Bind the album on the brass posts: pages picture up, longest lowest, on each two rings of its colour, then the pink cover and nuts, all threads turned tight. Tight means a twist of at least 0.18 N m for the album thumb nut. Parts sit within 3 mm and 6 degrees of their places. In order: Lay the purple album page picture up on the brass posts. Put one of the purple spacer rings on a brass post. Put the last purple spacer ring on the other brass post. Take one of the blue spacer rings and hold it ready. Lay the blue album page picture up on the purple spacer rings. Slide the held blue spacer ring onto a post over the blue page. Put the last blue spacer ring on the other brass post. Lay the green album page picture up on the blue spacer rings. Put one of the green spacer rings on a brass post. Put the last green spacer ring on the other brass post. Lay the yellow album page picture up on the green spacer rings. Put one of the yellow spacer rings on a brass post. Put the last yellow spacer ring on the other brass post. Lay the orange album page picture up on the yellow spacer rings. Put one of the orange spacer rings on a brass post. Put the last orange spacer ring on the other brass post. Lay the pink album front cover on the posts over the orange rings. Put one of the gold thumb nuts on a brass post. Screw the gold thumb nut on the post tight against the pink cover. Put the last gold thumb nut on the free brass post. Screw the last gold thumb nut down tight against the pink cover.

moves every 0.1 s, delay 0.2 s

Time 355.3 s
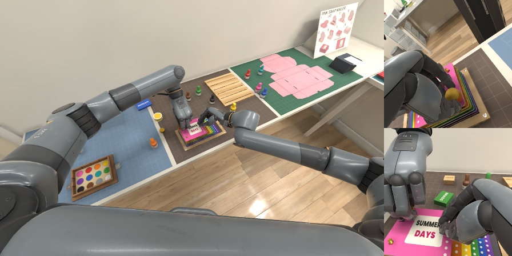C555 R511637352439579493475489596000t516541623i524552625m506549623r487541561e610581272 L487637352503600497447504585016t520471624i525434625m506442624r487458557e422576309 E504556

Lt500501500i500497500m500499499
L498501500t499504499i501494499m500493499r500500501
Lt498507499i501492499m500488499r500501504
Lt497505500i501493500m500488500r500501506
Lt498502500i500498500m500493501r500500506
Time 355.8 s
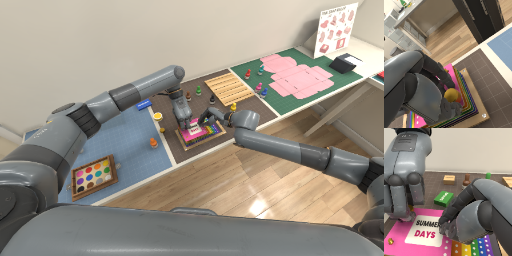C555 R511637352439579493475489596000t516541623i524552625m506549623r487541561e610580272 L487637352502600497448504585024t520474624i526431625m506437624r487459559e422576309 E504556

Li500501500m500499501
R500498500 L500497500t499499500i500502500m500502501r500500502
R502491499 L500491500i500502500
R512481500500501498500 L500479501i500502500r500500501
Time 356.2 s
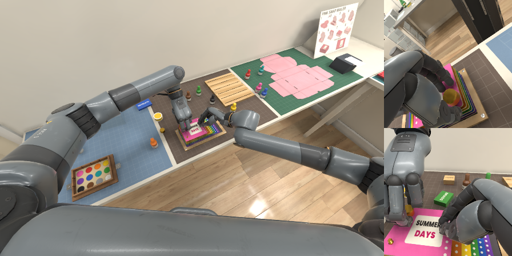C555 R511637352439579493475489596000t516541623i524552625m506549623r487541561e610580272 L487637351502600497448504585036t518479623i526426624m506426624r487460565e422576309 E504556

R525474500500503494500 L495471501500498501500t500503500i500498500m500497500
R540471499500504490500e522458492 L476477503501489501500
R550471499500505487500e523448489 L456490505501479501500
R555475499499505486500e520449484 L446503507501475501500
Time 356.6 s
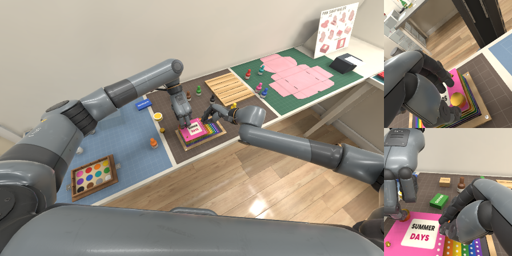C555 R517630351442581494477491597000t516541623i524552625m506550624r487541561e615574271 L486629352502600497447503585035t517479623i526427624m506428625r487460566e419573309 E504556

R556479498499505486500e516455479 L449513507501477501500
R558483498500506485500e512457479 L463527506501483501500
R562488496500506484500e508462477 L479538504500489501500
R562494495499506484500 L492537502
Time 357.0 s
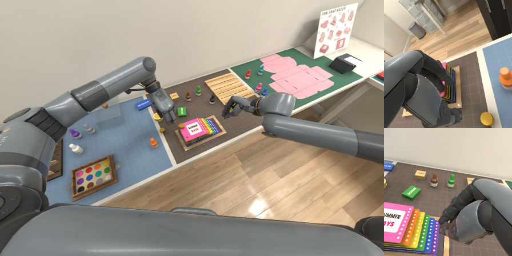C555 R537621352457590497482494598000t516541623i524552625m506550624r487541561e623553264 L469628354501600499425501566040t517481623i526425625m506425625r487460567e403572300 E504556

R560499494499506485500 L498528500501499500500
R559504492499506485500 L500515500501500500500
R556508491499506485500 L499505500
R544507492500505487500
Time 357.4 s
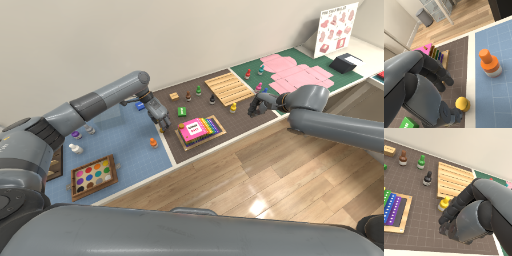C555 R567616349481598500491498600000t516541623i524552625m506550624r487541561e626540253 L460643355500600500416500555040t517482623i526425625m506425625r487460567e401576296 E504556

R531506495500503491500
R516504498500502495500
hold
hold
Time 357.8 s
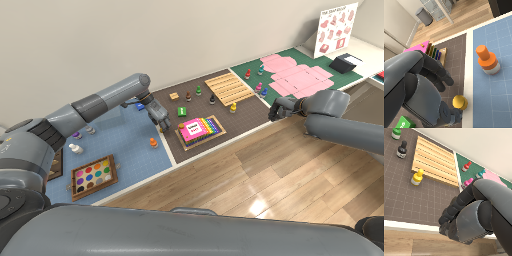C555 R587619346499600500498500600000t516541623i524552625m506550624r487541561e627535247 L460644356500600500416500555040t517482623i526425625m506425625r487460567e402577297 E504556

hold
hold
hold
L501510499
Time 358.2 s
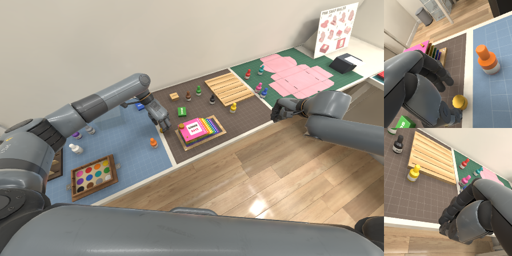C555 R589619346500600500499500600000t516541623i524552625m506550624r487541561e627535247 L460645356500600500416500555040t517482623i526425625m506425625r487460567e402577296 E504556

L501519498
L501521498e506505502
L500516500
L500509501
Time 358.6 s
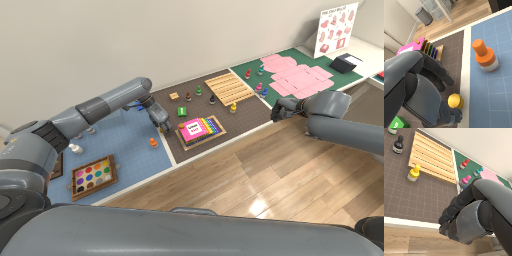C555 R588619346500600500499500600000t516541623i524552625m506550624r487541561e627535247 L460650355500600500416500555040t517482623i526425625m506425625r487460567e403578296 E504556

hold
hold
Lt500497500i500502500m500503500
Lt500495500i500505500m500505500
Lt500495500
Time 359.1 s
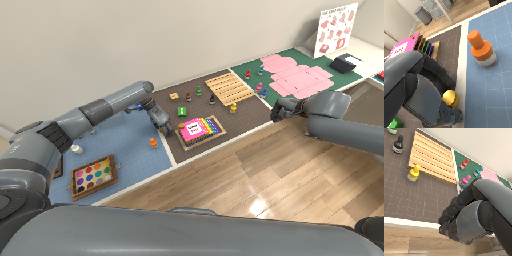C555 R588620346500600500499500600000t516541623i524552625m506550624r487541561e627535247 L460653355500600500416500555040t517482623i526425625m506425624r487460567e404579297 E504556

Lt500496500i500505500m500505500
Lt500496500i500504500m500505500
Lt500496500i500504500m500505500
Lt500496500i500505500m500505500
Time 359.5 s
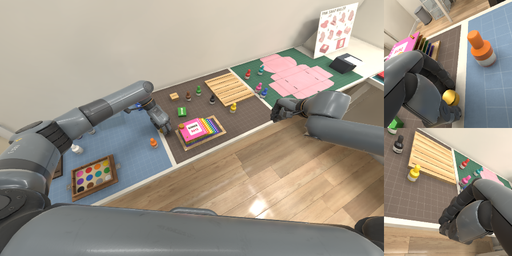C555 R589620346500600500499500600000t516541623i524552625m506550624r487541561e627535247 L460653355500600500416500555031t517477623i526430625m506430625r487460567e404579297 E504556

Lt500495500i500505500m500505500
Lt500495500i500505500m500505500
Lt500499500i500505500m500500499
Lt500495499i500501500m500502499
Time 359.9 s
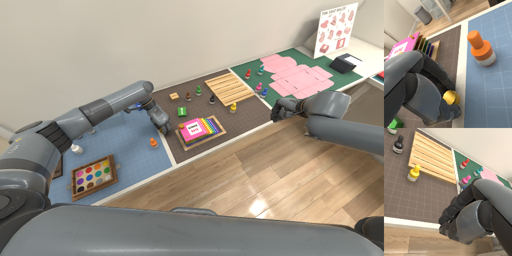C555 R589620346500600500499500600000t516541623i524552625m506550624r487541561e627535247 L460653355500600500416500555022t517475624i525436625m506436625r487460567e404579297 E504556

Lt501490497i500503498m500504498r500500498
Lt501485496i500505498m500507498r500500497
Lr500500497
Li500506498r500500497
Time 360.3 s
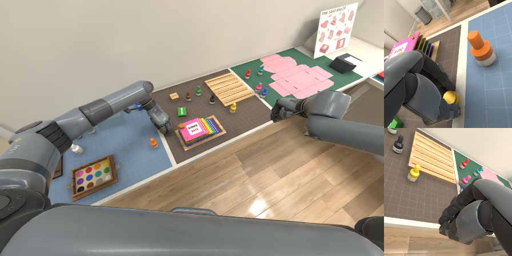C555 R588620346500600500499500600000t516541623i524552625m506550624r487541561e627535247 L460653355500600500416500555020t517474624i525437625m506437624r487460566e404579297 E504556

Lm500507497r500500497
Lr500500497
hold
Lr500500497
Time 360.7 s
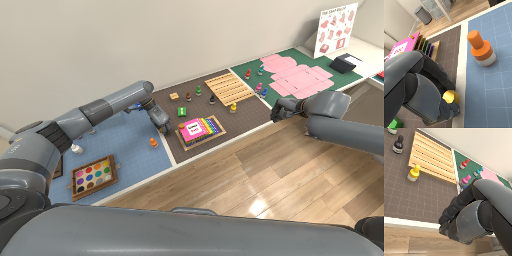C555 R588620346500600500499500600000t516541623i524552625m506550624r487541561e627535247 L460653355500600500416500555018t517473623i525438624m506438625r487460562e404579297 E504556

L500499500
L500495500
L500488500r500499498
L500476500
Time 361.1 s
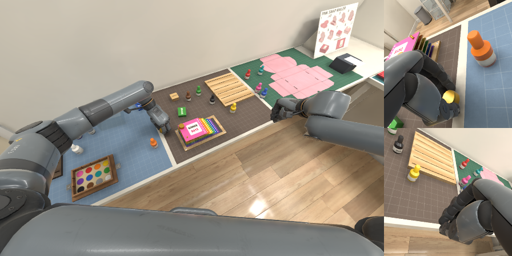C555 R589620346500600500499500600000t516541623i524552625m506550624r487541561e627535247 L460653355500600500416500555018t517473623i525438624m506438624r487460559e404579297 E504556

L502465499500498500500
L511457495500491500500r500498499
L522453490500483500500
L531456486500476500500
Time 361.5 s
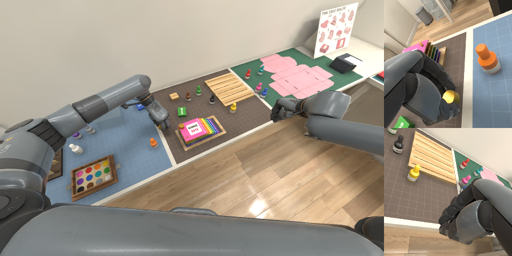C555 R589620346500600500499500600000t516541623i524552625m506550624r487541561e627535247 L461644355500600500416500554018t517473623i525438624m506438624r487459557e401576296 E504556

L537462483500472500500e483486489
L541473479499470500500
L542484476499469499500
L541498473500469499500
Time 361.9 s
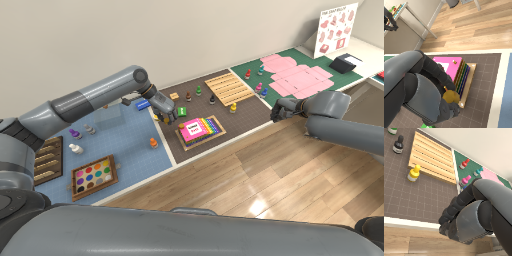C555 R589620346500600500499500600000t516541623i524552625m506550624r487541561e627535247 L473625350499600501403499524018t517473623i525438624m506438624r486457556e393570292 E504556

L539507473500472499500
L527515480500481499500
L514518490500490499500
L505514497
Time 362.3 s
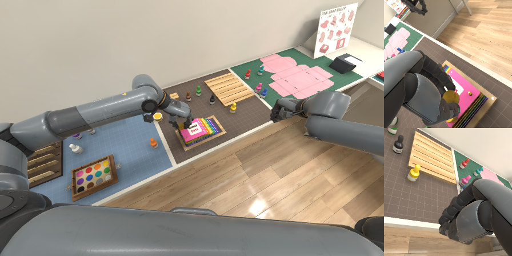C555 R589620346500600500499500600000t516541623i524552625m506550624r487541561e627535247 L490623339499600500402499481018t517473623i525438624m506438624r486457556e391572288 E504556

L501506499500499500500
hold
hold
hold
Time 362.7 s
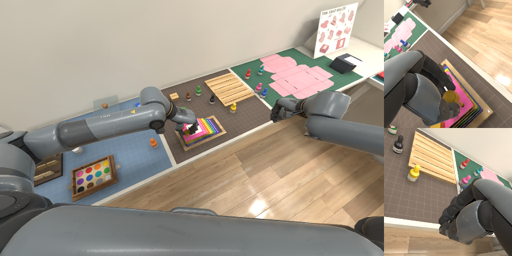C555 R588620346500600500499500600000t516541623i524552625m506550624r487541561e627535247 L494628337500600500404500472018t517473623i525438624m506438624r486457556e393577287 E504556

hold
L500505501503500498500
L500510501505500497500
L500513499505500498500
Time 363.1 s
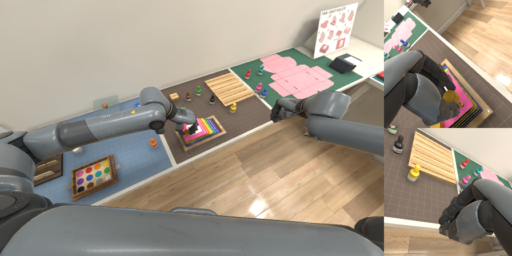C555 R588620346500600500499500600000t516541623i524552625m506550624r487541561e627535247 L494628337500600500404500472018t517473623i525438624m506438624r486457556e393577287 E504556

L500513499505499498500
L500511499
L500508499501500499500
L500506500
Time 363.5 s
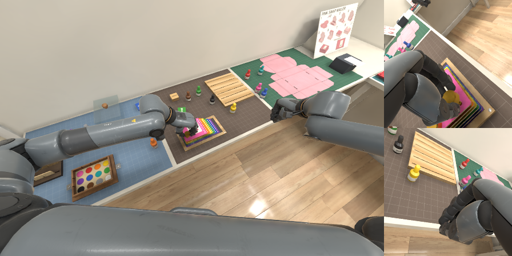C555 R589620346500600500499500600000t516541623i524552625m506550624r487541561e627535247 L494633337503600507404505471018t517473623i525438624m506438624r486457556e392580283 E504556

L500506500500502500500
L500504500500512500500
L500501501500524500500
L499501501500535500500
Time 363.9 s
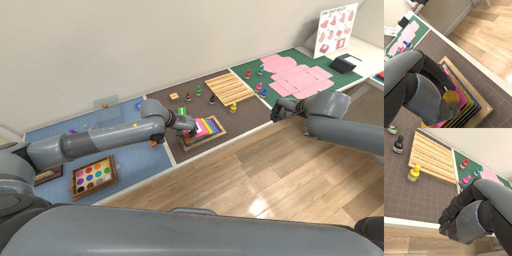C555 R589620346500600500499500600000t516541623i524552625m506550624r487541561e627535247 L494636337504600508404506472018t517473623i525438624m506438624r486457556e392581282 E504556

L499500502500542500500
L499500502500546500500
L500499501499548500500
L500499501499548500500
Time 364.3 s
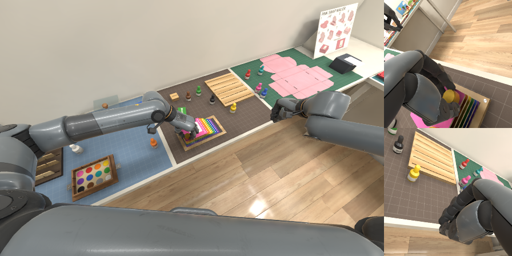C555 R589620346500600501499500600000t516541623i524552625m506550624r487541561e627535248 L494636337507600506402506519018t517472623i525437624m506438624r486457556e396574292 E504556

L501499501499548500500
L501499501499548500500
L501499501500546500500
L500499501500539501500
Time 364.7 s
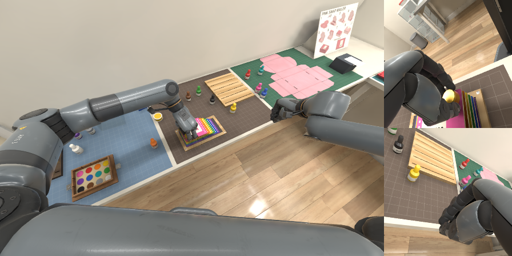C555 R589620346500600500499500600000t516541623i524552625m506550624r487541561e627535247 L494636337509600501431506572018t517472623i525437624m506438624r486457556e410574304 E504556

L500499501500531501500t500491498i500505499m500505498
L500499501500519501500t500497500i500502500m500502500
Lt500501500i500499500m500499500
Lt500501500
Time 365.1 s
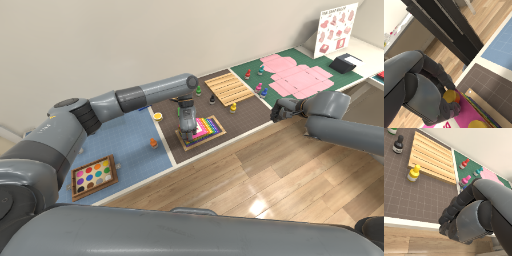C555 R588620346500600500499500600000t516541623i524552625m506550624r487541561e627535247 L494636337508600495490506599018t518472623i525437624m506438624r486457556e425573311 E504556

L500500500t500502499i500499499m500498499
Lt500502500i500498500m500498500
Lt500505500i501495500m500493500r500501502
Lt499504500i501494500m500493500r500501505
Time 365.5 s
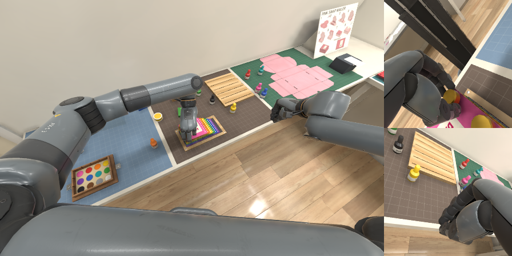C555 R589620346500600500499500600000t516541623i524552625m506550624r487541561e627535247 L494636337507600494496506600023t518474623i525434624m506435624r486457556e427573312 E504556

Lt499502500m500495500r500501505
L499500499i500498500r500501505
Lr500501505
Lr500501505
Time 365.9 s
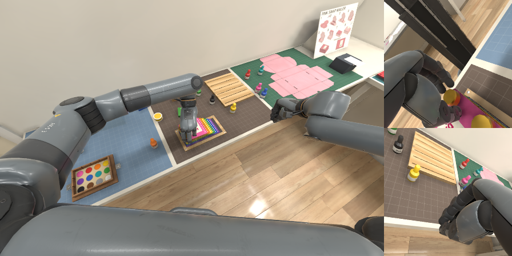C555 R589620346500600500499500600000t516541623i524552625m506550624r487541561e627535247 L494636337507600494496506600033t517478623i526428624m506428625r487458561e427573312 E504556

hold
hold
L501500500501487504500
L501500500501473507500e485499496
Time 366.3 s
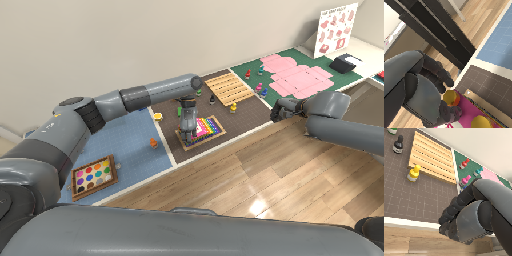C555 R588620346500600500499500600000t516541623i524552625m506550624r487541561e627535247 L494636337507600494496506600033t517478623i526428624m506428625r487459566e426573312 E504556

L500500500501460505500
L499500500501452502500
L498500500500448500500e455502475
L498500499500447499500
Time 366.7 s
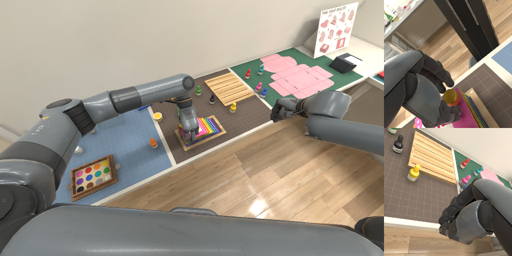C555 R588619346500600500499500600000t516541623i524552625m506550624r487541561e626535247 L494636337501600497453503588033t517478623i526428624m506428625r487459566e420573309 E504556

L499500499501447499500
L500500499501447500500
L500500499501450499500
L500500498501452499500
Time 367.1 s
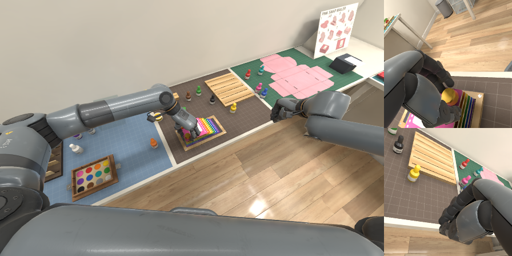C555 R589620346500600500499500600000t516541623i524552625m506550624r487541561e627535247 L494636338502600499404502529033t517478623i526428624m506428625r487459566e402573298 E504556

L501500498500453499500
L502499498501453499500
L502499498502451500500
L501499499502448500500
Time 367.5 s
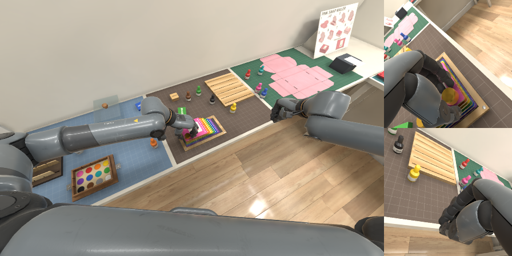C555 R589620346500600500499500600000t516541623i524552625m506550624r487541561e627535247 L493637337502600500409502459033t517478623i526428624m506428625r487459566e392577286 E504556

L501499500501447500500
L501499501501446500500
L501500500501451501500t500495500i500504500m500506500
L501501499501459501500t500490500i499510500m500511500
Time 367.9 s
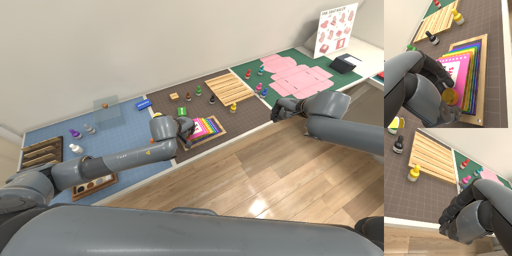C555 R589620346500600500499500600000t516541623i524552625m506550624r487541561e627535247 L494636337502600502462503408033t517478623i526428624m506428625r487459566e400596275 E504556

L501500500501473501500t500495500i499506500m500505500
L500500500501488501500t500497500i500500499m500501499r500500499
Lt501493498i500500499m500501498r500500497
L499500500500500501500t501489497i500502499m500504498
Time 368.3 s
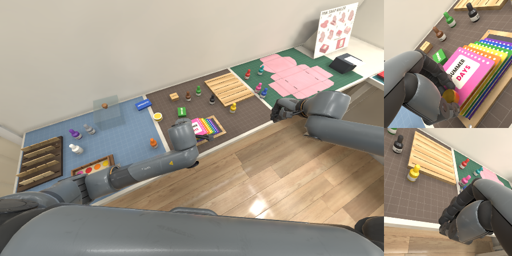C555 R588620346500600500499500600000t516541623i524552625m506550624r487541561e626535247 L494637336500600503512503401021t517472624i525435625m506435625r487459566e416609271 E504556

L500500500500508501500i500504499r500500497
L500500500500520500500i500506499m500506498r500500497e477488503
L499500500500533500500t501491498r500500497
R500499500 L499500500499545500500r500500497
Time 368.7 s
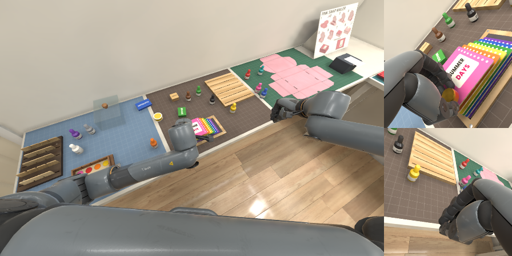C555 R588620346500600500499500600000t516541623i524552625m506550624r487541561e627535247 L494637336500600504504504400019t517470623i525434624m506435624r487459563e416608271 E504556

L499500500499551500500m500505499r500500497
L499500500500553499500e462452518
L499500500500552499500r500499498
L499500501499549500500
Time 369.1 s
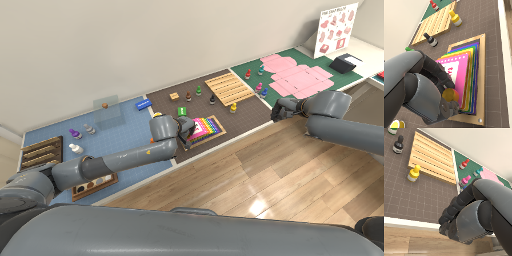C555 R589619346500600500499500600000t516541623i524552625m506550624r487541561e627535247 L494637337501600503442503419018t517470623i525434624m506435624r487459559e400596274 E504556

L499500501499547500500
L499500501499546500500t500490497r500499499e507466532
L499500502499546500500
L500500501499549500500
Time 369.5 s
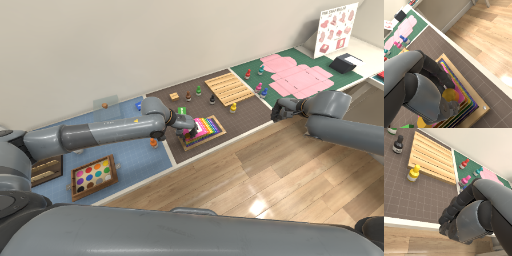C555 R589619346500600500499500600000t516541623i524552625m506550624r487541561e627535247 L494636337503600502403503477018t518470623i525434624m506436624r487458557e392575287 E504556

L501500501499552499500
L502499501498554499500
L502499500499554500500
L502500500500554501500
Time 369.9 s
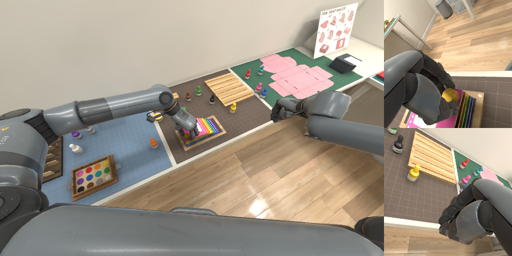C555 R589620346500600500499500600000t516541623i524552625m506550624r487541561e627535247 L494637338503600499412503547018t517470623i525434624m506436624r486458557e401570299 E504556

L502499499499553501500
L502499499499546501500
L501499499500536501500t500492498i500504499m500504499e532494514
L500499500500522501500t500497500i500502500m500501500
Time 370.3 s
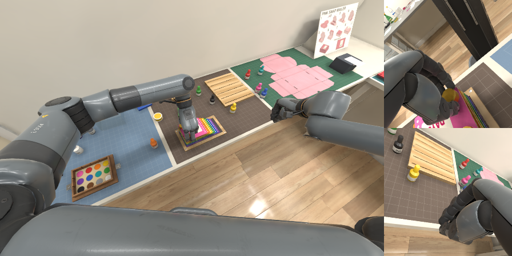C555 R589620346500600500499500600000t516541623i524552625m506550624r487541561e627535247 L494637337502600497470504595018t517470623i525434624m506436624r486458557e420571310 E504556

Lt500501500i500499500m500499500
L500499499500502500500t500501500i500499500
L500499499t500502500i500498500m500498500
Lt500502500i500498500m500498500
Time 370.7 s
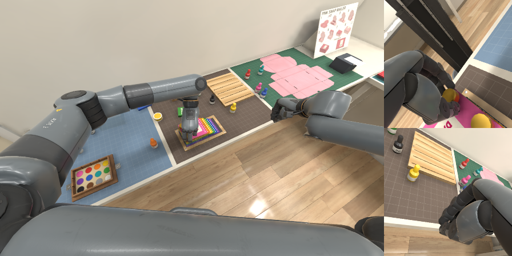C555 R589619346500600500499500600000t516541623i524552625m506550624r487541561e626535247 L494636337500600496496504600020t517471623i525434624m506435625r486458557e428569314 E504556

Lt500503500i500496500m500496500
Li500498500
L500500500t500503500m500497500r500501503
L500500500500499500500t500503500i500499500m500498500r500501505
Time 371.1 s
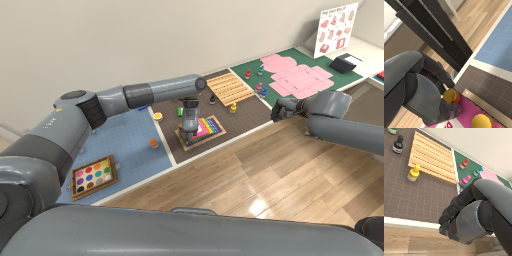C555 R589619346500600500499500600000t516541623i524552625m506550624r487541561e627535247 L495636337500600496496504600026t517474623i526431624m506432625r486458557e428569314 E504556

L500500500500488500500r500501505
L499500500500475500500r500501505
L498500499500462500500r500501505
L498500499500452500500e459503482
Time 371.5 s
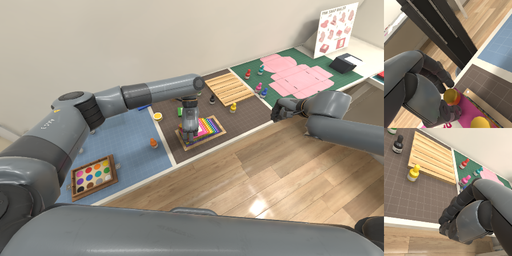C555 R589619346500600500499500600000t516541623i524552625m506550624r487541561e626535247 L495636337501600497484503599032t517477623i526429624m506429625r487459562e427570313 E504556

L498500499500448500500
L499500499500447500500r500500501
L500500499501447499500
L499500499501447499500e461493471
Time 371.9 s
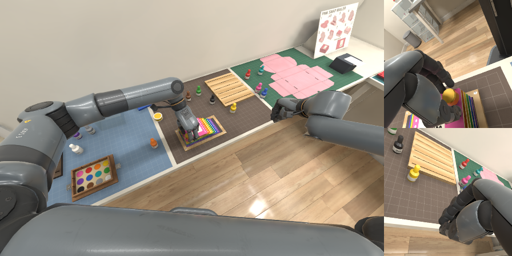C555 R589619346500600500499500600000t516541623i524552625m506550624r487541561e627535247 L494636337502600498424503565032t517477623i526429624m506429625r487460566e411571306 E504556

L499500498500450500500
L500500498500454499500
L502500498501456499500
L502499498501455499500e493533470
